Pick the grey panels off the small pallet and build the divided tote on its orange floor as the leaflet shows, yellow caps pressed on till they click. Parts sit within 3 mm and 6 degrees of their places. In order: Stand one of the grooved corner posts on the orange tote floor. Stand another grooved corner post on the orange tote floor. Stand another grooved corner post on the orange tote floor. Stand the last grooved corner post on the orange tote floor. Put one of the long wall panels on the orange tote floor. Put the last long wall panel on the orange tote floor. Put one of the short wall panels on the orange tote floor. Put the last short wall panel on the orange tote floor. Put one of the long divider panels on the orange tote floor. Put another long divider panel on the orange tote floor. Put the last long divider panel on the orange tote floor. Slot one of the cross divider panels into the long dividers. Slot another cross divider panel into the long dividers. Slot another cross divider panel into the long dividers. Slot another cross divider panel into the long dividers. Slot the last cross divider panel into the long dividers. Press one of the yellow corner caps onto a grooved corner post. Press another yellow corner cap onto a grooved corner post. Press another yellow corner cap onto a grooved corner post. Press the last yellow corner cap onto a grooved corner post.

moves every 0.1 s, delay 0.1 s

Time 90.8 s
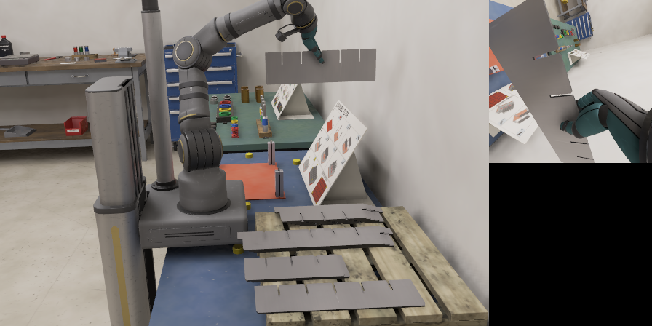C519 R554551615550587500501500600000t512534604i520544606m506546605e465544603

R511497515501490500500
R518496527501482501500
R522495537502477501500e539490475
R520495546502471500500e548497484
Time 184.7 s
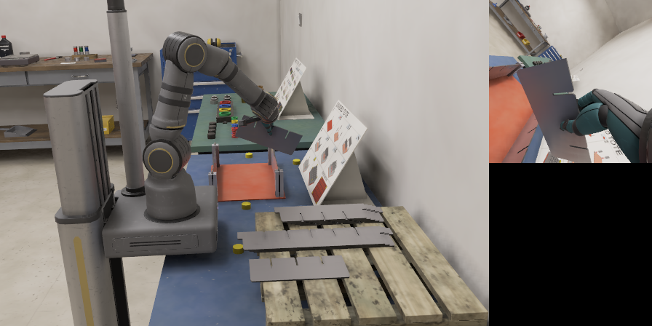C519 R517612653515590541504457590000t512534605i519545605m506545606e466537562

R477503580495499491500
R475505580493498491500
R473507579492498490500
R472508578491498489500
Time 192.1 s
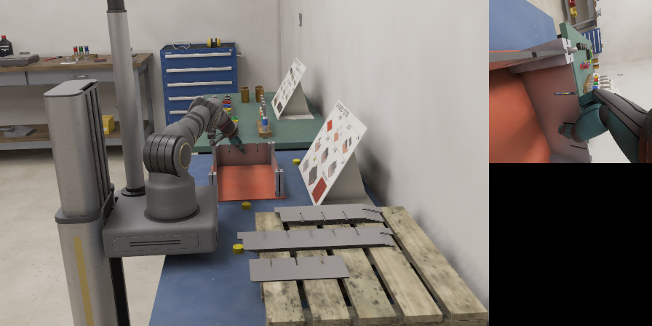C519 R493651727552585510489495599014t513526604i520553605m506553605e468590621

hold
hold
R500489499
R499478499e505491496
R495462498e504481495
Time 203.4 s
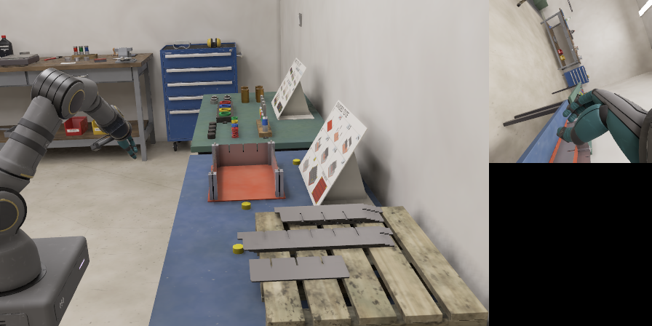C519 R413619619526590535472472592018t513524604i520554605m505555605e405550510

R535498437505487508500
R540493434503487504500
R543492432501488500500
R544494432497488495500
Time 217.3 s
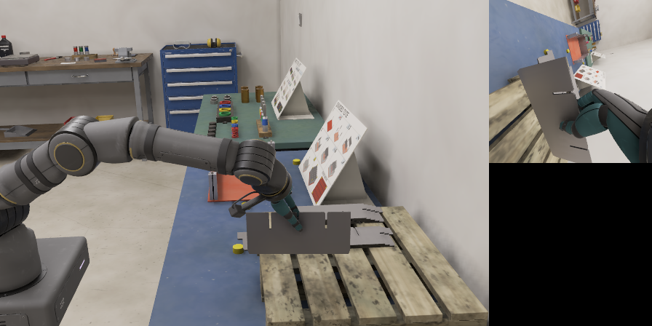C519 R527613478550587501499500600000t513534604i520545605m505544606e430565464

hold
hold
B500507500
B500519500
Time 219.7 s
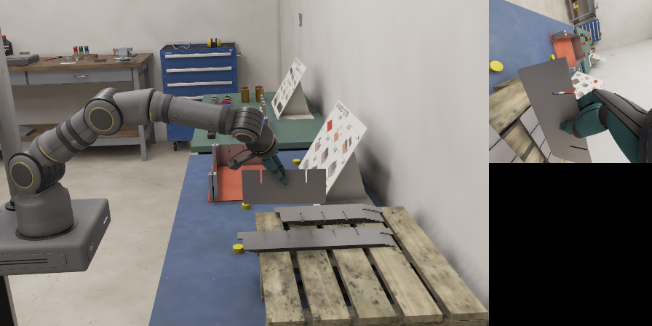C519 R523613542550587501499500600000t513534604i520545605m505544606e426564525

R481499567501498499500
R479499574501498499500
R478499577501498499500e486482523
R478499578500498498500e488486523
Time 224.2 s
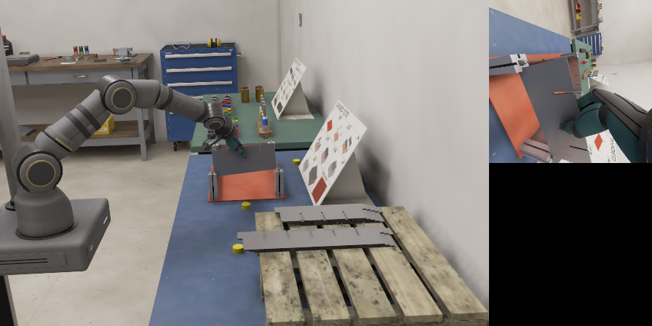C519 R496629645556582509487498599000t513534604i520545605m505544605e418563569

R502503500500499504500
R501503499
R501501499500499502500
R501501500500499502500
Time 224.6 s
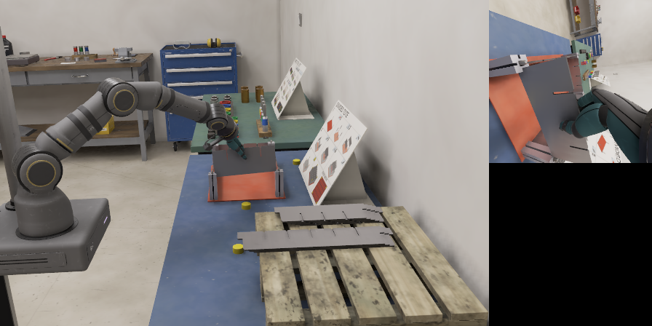C519 R496631645553584510486498599000t513534604i520545605m505544605e419565569

R501501500500499502500
R501502500500499502500
R501503499500500502500
R501504498500501502500
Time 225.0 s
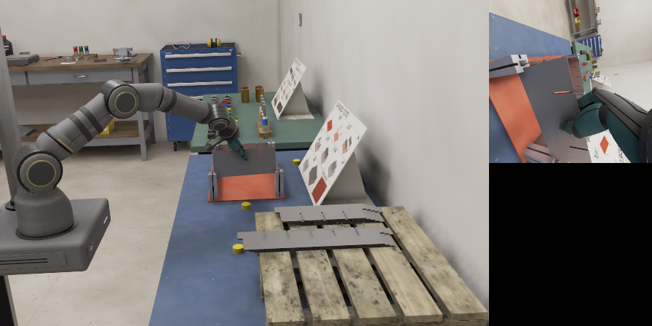C519 R497632645551585510485497599000t513534604i520545605m505544605e420566570

R501505498500501503500
R502505498
hold
hold
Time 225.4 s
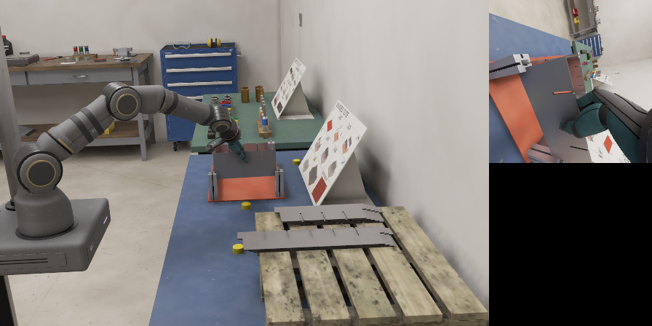C519 R497634645549587509486497599000t513534604i520545605m505544605e420567570

hold
hold
R500506499
R500513499
R500521499
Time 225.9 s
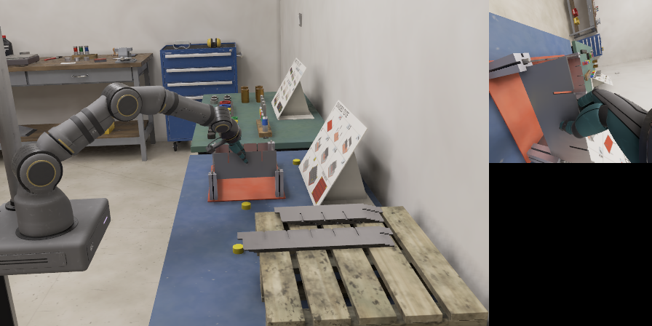C519 R497635645549587509486497599000t513534604i520545605m505544605e421569571

R500524499
R500525499
R499526499
R500525499
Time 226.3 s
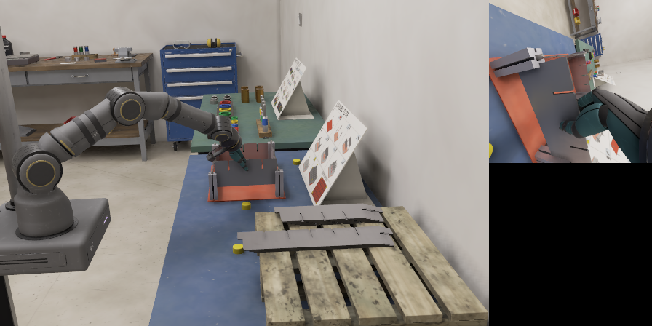C519 R497643645549587509486497599000t513534604i520545605m505544605e423572571

R499524499
R500518499e508511497
R500512499t500510496i499496498m499495497
R500505499t500503499i500499499m500498499
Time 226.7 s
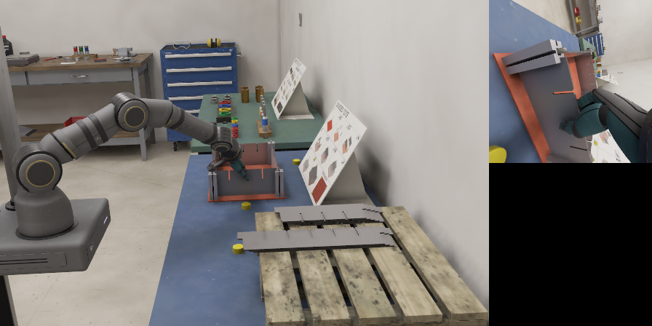C519 R497650645549587509486497599000t513534604i520545605m505544605e425575571

R500502499t500499500i500501500m500501500
Rt500499500i500501500m500501500
Rt500498500i500502500m500502500
Rt500498500i500502500m500503500
Rt500494500i500506500m500507500
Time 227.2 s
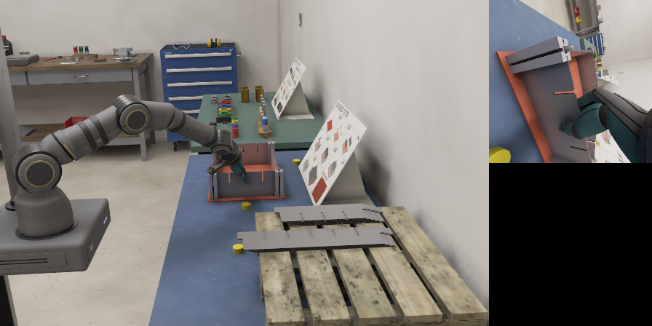C519 R497651645549587509486497599002t513531605i520547605m505546606e426576570

Rt500493500i500507500m500509500
Rm500507500
hold
hold
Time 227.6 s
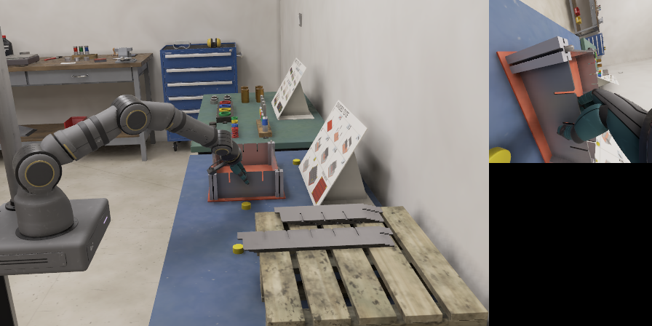C519 R497651645549587509486497599017t513525605i520554605m505554606e426576570

hold
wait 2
R500491499
R500482499
R500468499
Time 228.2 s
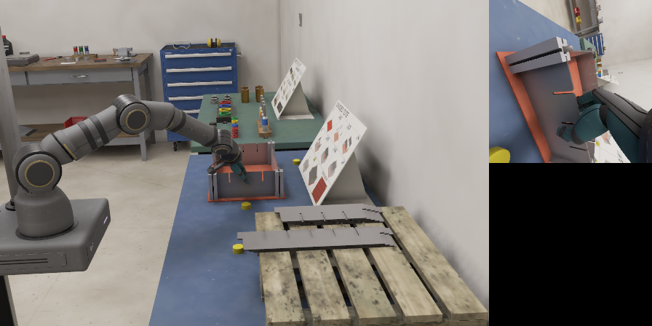C519 R497650645549587509486497599018t513524605i520554605m505555606e426576570

R500458499
R500448499
R500443499
R500443499
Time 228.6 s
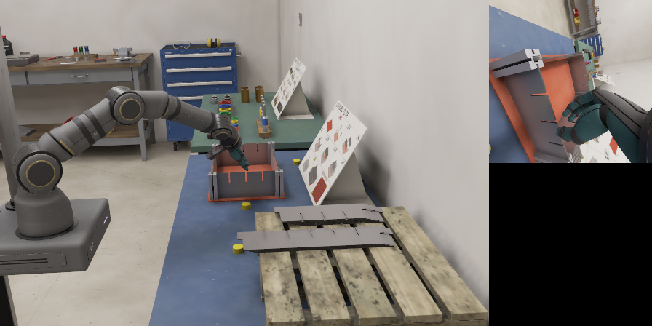C519 R497637645549587510486497599018t513524605i520554605m505555606e422570570

R500447499
R500457499
R500468499
R500481499
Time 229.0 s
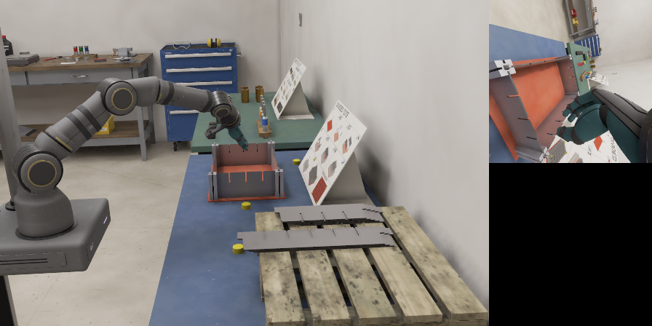C519 R497621645549587510486497599018t513524605i520554605m505555606e418564571

hold
hold
hold
hold
B500498500
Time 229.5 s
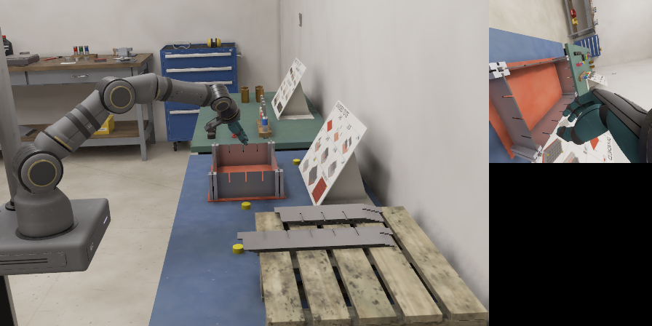C519 R497617645549587509486497599018t513524605i520554605m505555606e417563571

B501492500
B502483500
R501499497 B503473500
B503464500
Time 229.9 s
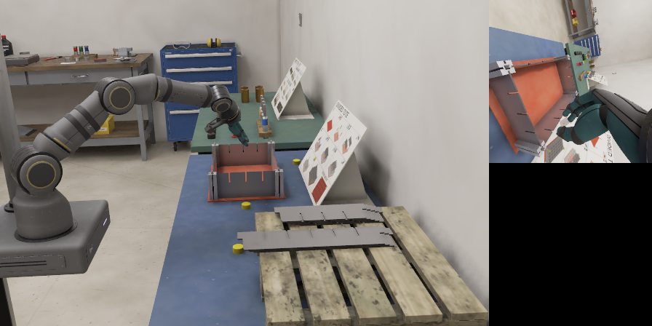C519 R498618641549587509486497599018t513524605i520554605m505555606e418563567

B504456500
B505449499
B506443499
B506437500
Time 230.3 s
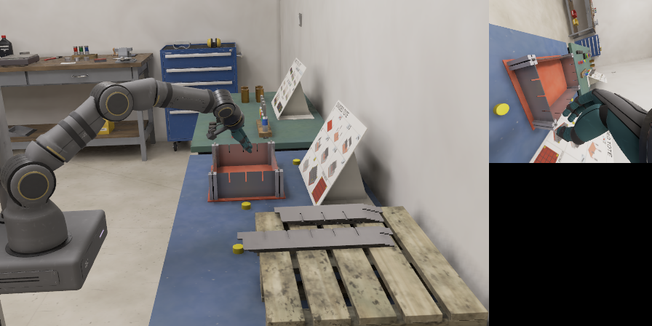C519 R501618621549587509486497599018t513524605i520554605m505555606e421563550

B506433500
B506430500
B507429499
B507428499
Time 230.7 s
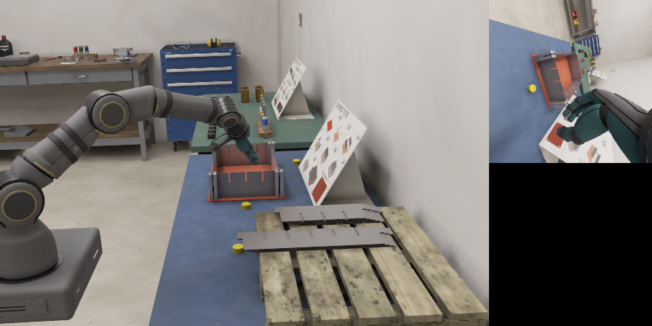C519 R505618593549587509486497599018t513524605i520554605m505555606e425563522

B507429500
B507431500
B506434500
B505439499
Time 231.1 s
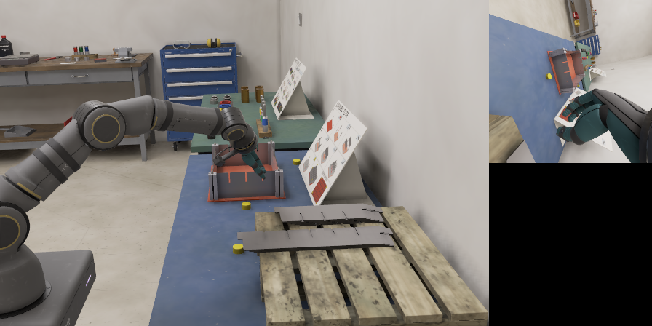C519 R510618563549587509486497599018t513524605i520554605m505555606e430563493

B505445499
B505452500
B504459500
B503468500
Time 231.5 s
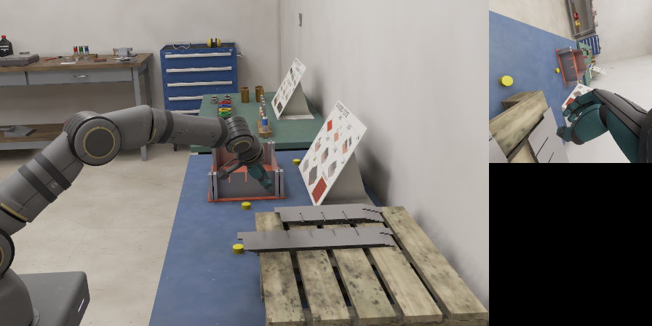C519 R514618541549587509486497599018t513524605i520554605m505555606e433563469

B502477500
B502486500
hold
hold
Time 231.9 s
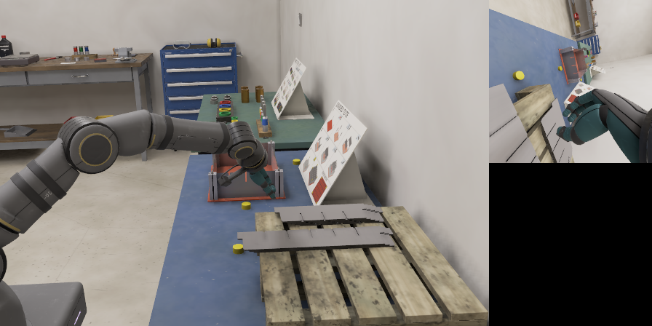C519 R515617532549587509486497599018t513524605i520554605m505555606e435563459

hold
hold
hold
hold
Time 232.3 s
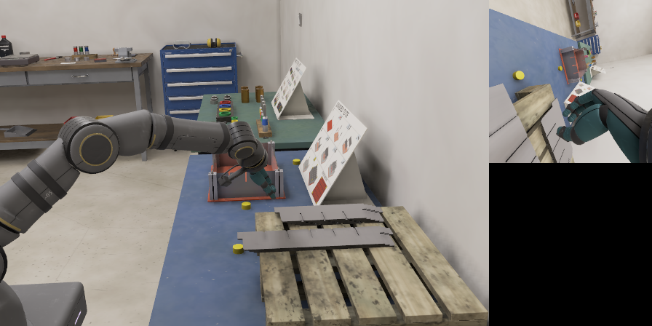C519 R515618532549587509486497599018t513524605i520554605m505555606e435563458

R499500501500499499500
R497501505500497497500
R495503511500495494500e495500506
R492504517500492490500e492500510
R490506522500490485500e489499513
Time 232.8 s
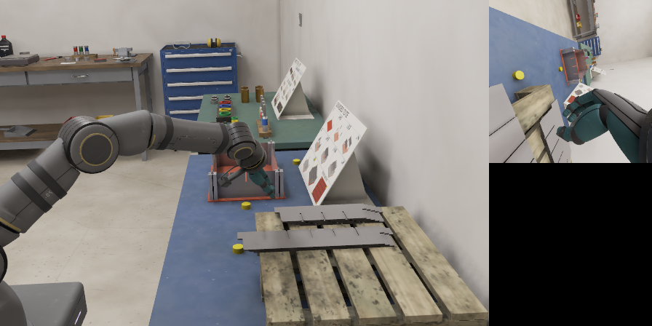C519 R515618534551585510484498599018t513524605i520554605m505555606e434563459

R488507526499489481500e487499515
R487508528498488478500e484499517
R486509527495488474500e481500519
R486510525493489471500e477499521
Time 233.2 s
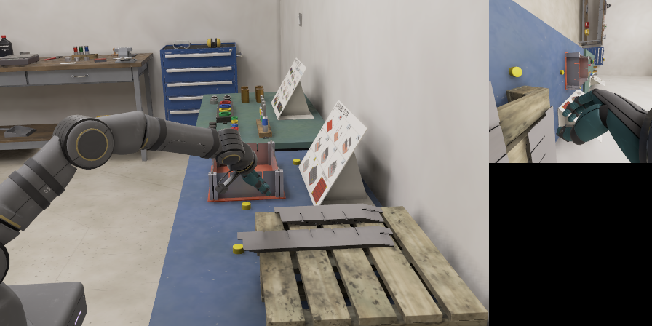C519 R512620542564575516472503596018t513524605i520554605m505555606e431563464

R486510519489491468500e474499521
R486509513485493467500e471498521
R487509505481494466500e470499520
R486508497476496466500e467498519
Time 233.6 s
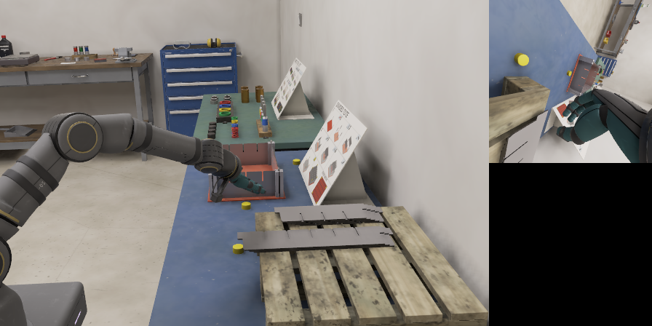C519 R508623550584551518466523591018t513524605i520554605m505555606e423563470

R486508488472498467500e465498518
R484507480468499469500e463498516
R483506473465500473500e463498513
R481505468462501477500e464498511
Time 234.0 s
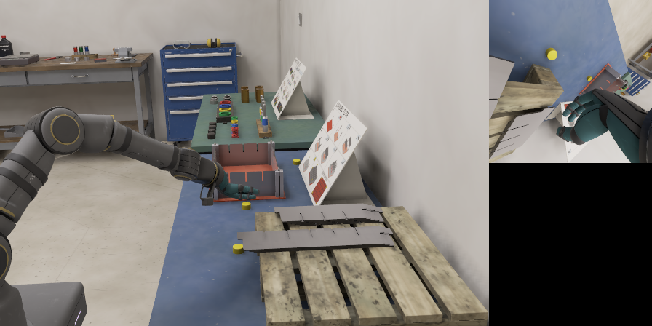C519 R504624548597522511478558578018t513524605i520554605m505555606e412563476

R480505464461502481500e466498508
R478505463461502486500e468498506
R478504463464502490500e470499504
R478503466467502494500e473499502
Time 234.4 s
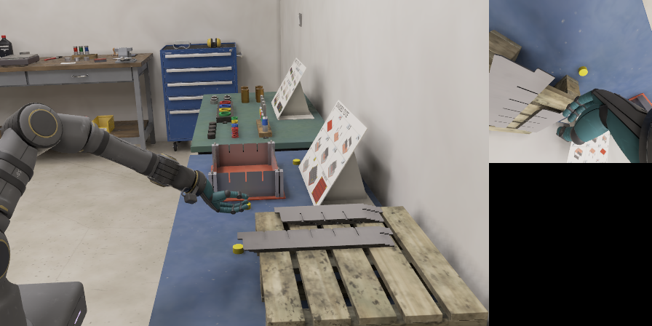C519 R497626537600502506496588547018t513524605i520554605m505555606e401562479

R479502469471502497500e477499501
R481502474475501499500e481499500
R485502479480501500500e485500500
R489502484485501501500e489500500
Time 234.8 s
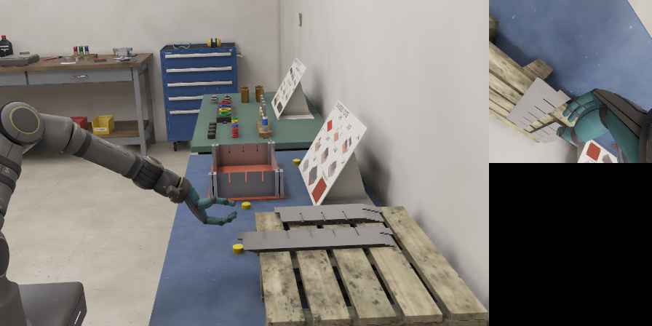C519 R490626526600498504501599511018t513524605i520554605m505555606e391561480

R493501490491501501500e493500500
Re496500500
R499500497
R500500498499500500500
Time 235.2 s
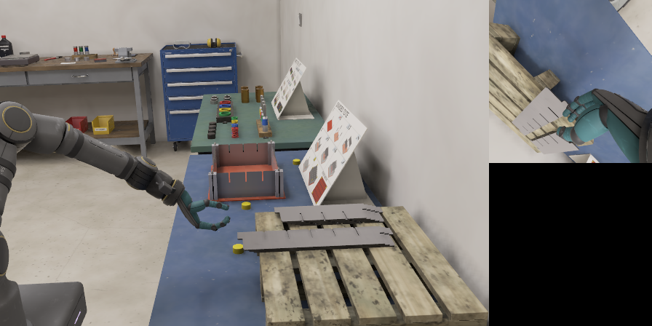C519 R487627523600500504500600501018t513524605i520554605m505555606e390561480

hold
hold
R501501500
R502509500
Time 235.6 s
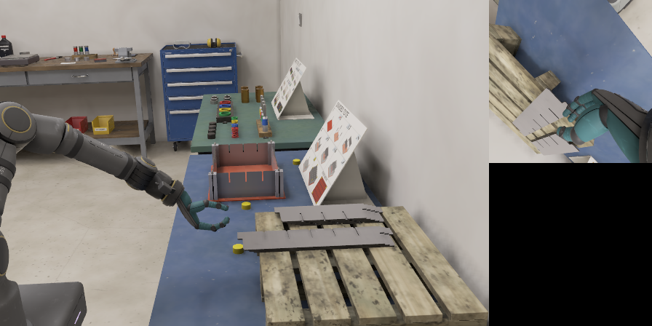C519 R487627523600500504500600500018t513524605i520554605m505555606e389561480

R503518500
R503529501
R504536501
R508534501
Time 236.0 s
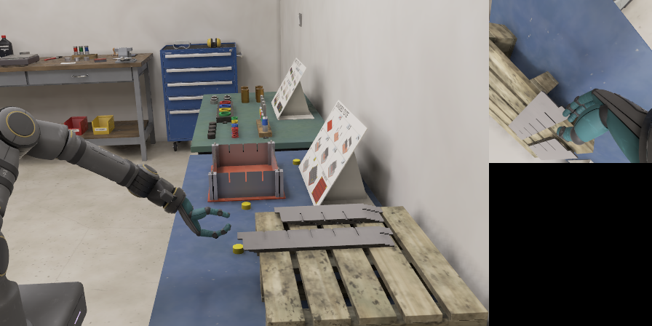C519 R488633523600500504500600500018t513524605i520554605m505555606e390564482

R512526500
R515515500
R516507500
R512502500
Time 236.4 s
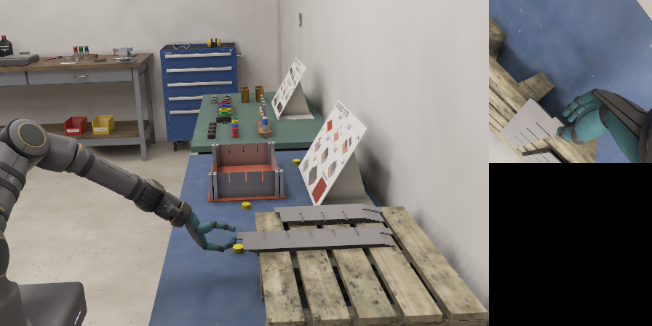C519 R491642524600500504500600500018t513524605i520554605m505555606e392571486

hold
hold
Rt500503500i500498501m500496500
Rt500505500i500496501m500494500
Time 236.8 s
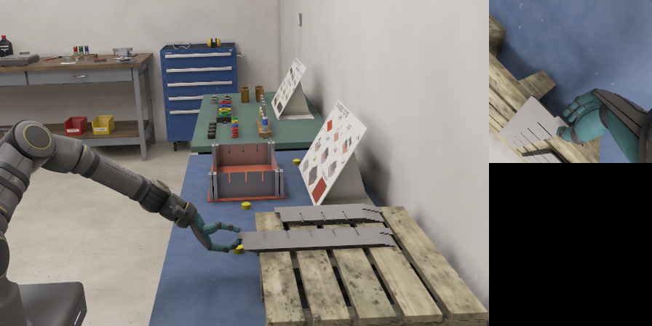C519 R494642524600500504500600500018t513524605i520554605m505555606e394572486

Ri500495500
Rt499505500i500493500m500494500
Rt499505500i500493500m500494500
Ri500494500m500494500
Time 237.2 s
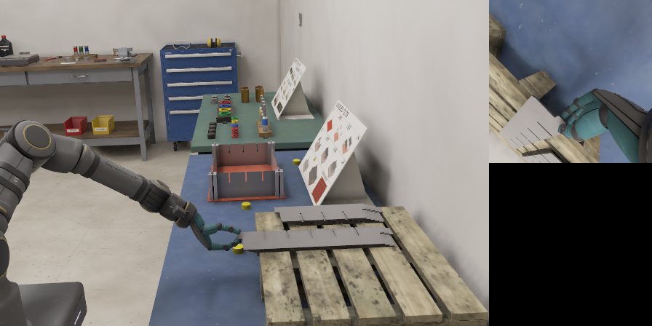C519 R494642524600500504500600500006t513529605i520548606m505548606e394572486

Rt500505500i500494499m500494499
Rt500505500i500498499m500499499
Rt501505498i499496498m500497498
Rt501511496i498494498m499494497
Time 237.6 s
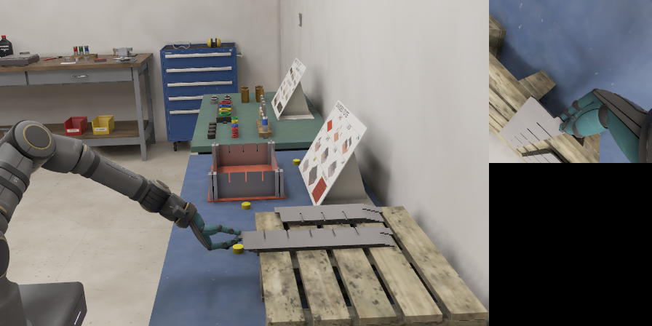C519 R494642524600500504500600500000t512532605i521545606m506545606e394572486

Rt502515493i497490496m499490495
Rt502515493i497490496
R500500499
R498500499m499492496
R495500499t502516494
R493499499
